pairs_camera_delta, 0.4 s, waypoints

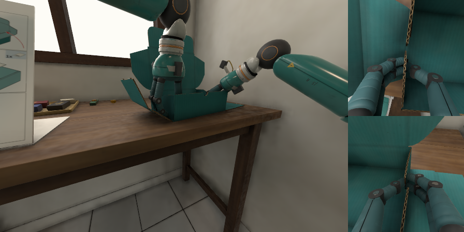R 143 -79 494, -54 38 76, 75 -21 63, 0, tips 0 -8 145, 12 9 147, -12 5 145. L -21 -17 344, -9 91 39, 81 -16 56, 0, tips 0 5 143, 12 -9 145, -12 -9 146. Base. Head -18 16. Camera 104, 0 -96 -28

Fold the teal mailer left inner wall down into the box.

R: position x=+0 y=+25 z=+6 rotation rx=+0.1 ry=-0.2 rz=+0.2 thumb thumb_x=+0 thumb_y=+20 thumb_z=-12 index index_x=+0 index_y=-18 index_z=-8 middle middle_x=+0 middle_y=-11 middle_z=-4 | L: position x=+0 y=+4 z=+1 rotation rx=+0.1 ry=+0.1 rz=+0.1 grip=+1 thumb thumb_x=+0 thumb_y=-16 thumb_z=-9 index index_x=+0 index_y=+14 index_z=-6 middle middle_x=+0 middle_y=+17 middle_z=-8 | base forward=+0 left=+0 turn_left=+0.0
